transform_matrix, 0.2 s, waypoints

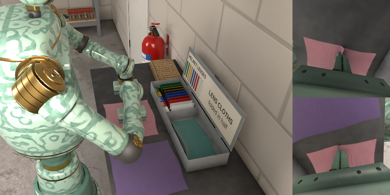R 322 4 13, 0 0 -100, -100 6 0, 2. L 337 203 13, 0 -1 -100, 100 -6 0, 2. Base. Camera 154 -893 861, 20 78 -59, 97 -24 0
right matrix: -0.061 -0.998 -0.001 0.322 -0.998 0.061 -0.002 0.004 0.002 0.001 -1.000 0.013; gripper: 0.002
left matrix: 0.057 0.998 0.001 0.337 0.998 -0.057 -0.011 0.203 -0.011 0.002 -1.000 0.013; gripper: 0.002
base: 0.000 0.000 0.000

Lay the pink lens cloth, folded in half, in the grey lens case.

right matrix: -0.063 -0.998 -0.001 0.322 -0.998 0.063 -0.003 0.004 0.003 0.001 -1.000 0.011; gripper: 0.005
left matrix: 0.058 0.998 0.000 0.337 0.998 -0.058 -0.012 0.203 -0.012 0.001 -1.000 0.011; gripper: 0.005
